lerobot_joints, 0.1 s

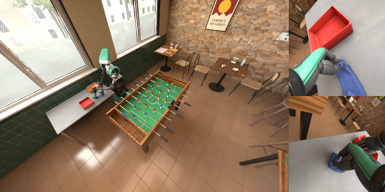R joints 37 -1 -61 92 12 -72 24, 417 178 33, 2 0 -100, 75 67 2, 0, tips 16 40 125, 19 53 126, 6 44 65, -10 41 57, -22 41 52. L joints 52 34 -54 87 37 -78 49, 566 168 31, -22 -3 -98, -97 -14 22, 0, tips 16 -40 125, 22 -55 127, 3 -49 126, -13 -47 122, -27 -49 110. Torso joints 259. Base. Camera 635 1816 1436, -41 -53 -74, -74 67 -6
{"right_j1.pos": 37.4, "right_j2.pos": -0.6, "right_j3.pos": -61.3, "right_j4.pos": 92.4, "right_j5.pos": 12.1, "right_j6.pos": -72.5, "right_j7.pos": 24.4, "right_grip.pos": 0, "right_thumb_x.pos": 16.3, "right_thumb_y.pos": 39.8, "right_thumb_z.pos": 125.2, "right_index_x.pos": 18.6, "right_index_y.pos": 53.2, "right_index_z.pos": 126.1, "right_middle_x.pos": 6.0, "right_middle_y.pos": 44.2, "right_middle_z.pos": 64.8, "right_ring_x.pos": -9.8, "right_ring_y.pos": 40.9, "right_ring_z.pos": 57.2, "right_little_x.pos": -21.6, "right_little_y.pos": 40.7, "right_little_z.pos": 52.2, "left_j1.pos": 52.5, "left_j2.pos": 34.3, "left_j3.pos": -53.9, "left_j4.pos": 87.0, "left_j5.pos": 36.6, "left_j6.pos": -78.4, "left_j7.pos": 49.1, "left_grip.pos": 0, "left_thumb_x.pos": 16.5, "left_thumb_y.pos": -39.8, "left_thumb_z.pos": 124.7, "left_index_x.pos": 21.7, "left_index_y.pos": -54.5, "left_index_z.pos": 126.8, "left_middle_x.pos": 2.9, "left_middle_y.pos": -48.6, "left_middle_z.pos": 125.7, "left_ring_x.pos": -12.7, "left_ring_y.pos": -47.0, "left_ring_z.pos": 122.0, "left_little_x.pos": -27.1, "left_little_y.pos": -48.7, "left_little_z.pos": 109.5, "t1.pos": 259.2, "forward.pos": 0.0, "left.pos": 0.0, "turn_left.pos": 0.0}

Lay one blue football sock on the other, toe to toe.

{"right_j1.pos": 37.4, "right_j2.pos": -0.4, "right_j3.pos": -61.1, "right_j4.pos": 92.8, "right_j5.pos": 12.2, "right_j6.pos": -72.7, "right_j7.pos": 24.4, "right_grip.pos": 0, "right_thumb_x.pos": 16.8, "right_thumb_y.pos": 56.6, "right_thumb_z.pos": 119.1, "right_index_x.pos": 19.4, "right_index_y.pos": 36.6, "right_index_z.pos": 118.9, "right_middle_x.pos": 6.0, "right_middle_y.pos": 45.2, "right_middle_z.pos": 62.8, "right_ring_x.pos": -9.9, "right_ring_y.pos": 41.1, "right_ring_z.pos": 56.6, "right_little_x.pos": -21.4, "right_little_y.pos": 41.4, "right_little_z.pos": 51.5, "left_j1.pos": 52.5, "left_j2.pos": 34.2, "left_j3.pos": -53.9, "left_j4.pos": 86.9, "left_j5.pos": 36.6, "left_j6.pos": -78.4, "left_j7.pos": 49.1, "left_grip.pos": 0, "left_thumb_x.pos": 21.2, "left_thumb_y.pos": -81.3, "left_thumb_z.pos": 99.4, "left_index_x.pos": 18.5, "left_index_y.pos": -26.3, "left_index_z.pos": 112.8, "left_middle_x.pos": 5.5, "left_middle_y.pos": -35.6, "left_middle_z.pos": 117.9, "left_ring_x.pos": -12.6, "left_ring_y.pos": -47.6, "left_ring_z.pos": 121.9, "left_little_x.pos": -27.9, "left_little_y.pos": -49.6, "left_little_z.pos": 109.5, "t1.pos": 259.2, "forward.pos": -0.2, "left.pos": 0.1, "turn_left.pos": 0.0}
